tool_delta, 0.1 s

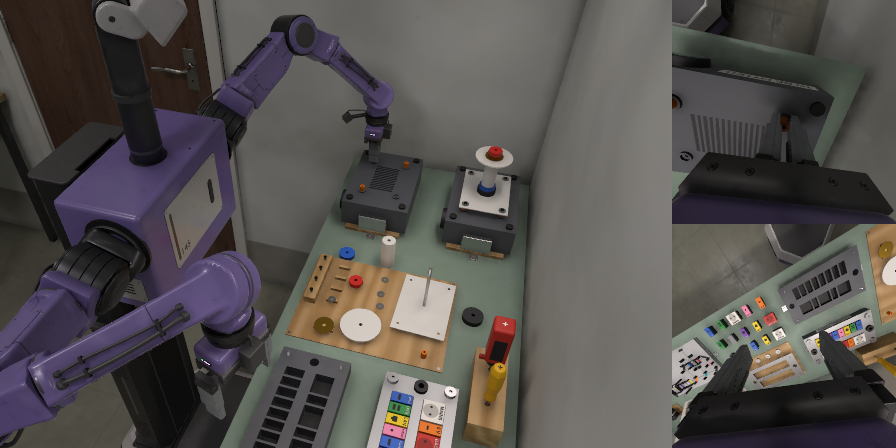R -134 719 459, 0 100 0, 55 0 83, 94. L 128 982 1420, 0 100 0, 28 0 96, 13. Base. Camera 1092, 1 66 75, 100 -1 0

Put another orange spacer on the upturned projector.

R500501500500500500500 L500500503500500500487 B500500500
